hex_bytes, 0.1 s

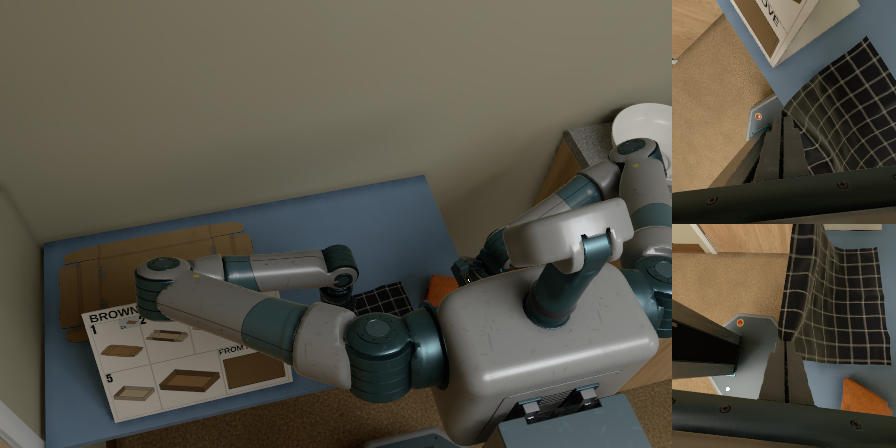R 294 1395 699, -42 87 -26, -23 18 96, 1. L 36 1391 643, -4 98 -19, 17 20 97, 1. Base. Camera 1550, 3 82 57, 100 -4 0

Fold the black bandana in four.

7FF7A981A81B7FE82BFDE7F17DB80D8267F282EFFB800800800
